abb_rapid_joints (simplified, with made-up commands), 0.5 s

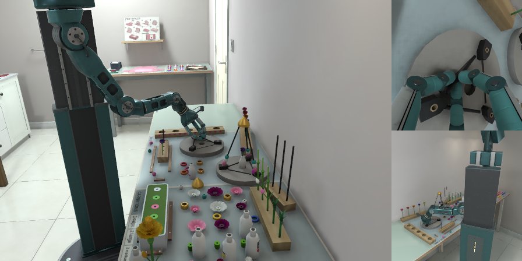R joints -105 23 69 -6 -55 122, 44 535 39, 56 35 -75, 78 -54 33, 7, tips 0 -12 152, 10 6 152, -11 6 153. Torso joints 724. Base. Camera 1307 -66 620, -85 38 -36, 42 91 -3
MoveAbsJ [-104.9,23.3,69.3,-6.3,-55.0,122.0], v10, fine, tool0;
g_MoveTo 7.1;
Set_thumb [0.0,-11.5,152.4];
Set_index [10.3,5.9,152.1];
Set_middle [-10.5,6.1,153.0];
Set_torso [723.8];
Set_base [0.0,0.0,0.0];

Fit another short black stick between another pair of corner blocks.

MoveAbsJ [-104.8,23.3,69.4,-6.3,-55.1,122.0], v10, fine, tool0;
g_MoveTo 15.3;
Set_thumb [0.0,-16.5,152.4];
Set_index [13.0,7.4,152.1];
Set_middle [-13.5,8.1,153.0];
